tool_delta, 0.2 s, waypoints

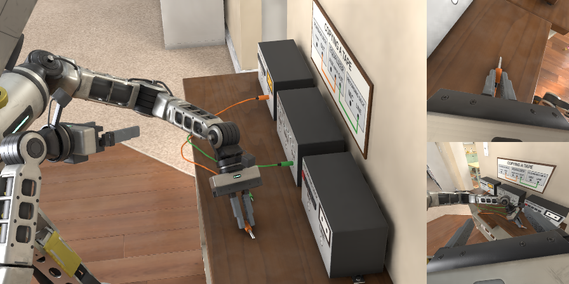R -235 672 1077, 58 31 75, 82 -21 -54, 110. L 24 986 1151, 21 76 -62, -95 0 -32, 12. Camera 1005, -3 55 83, 100 5 0

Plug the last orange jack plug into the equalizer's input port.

R500500500 L506498480508500490488
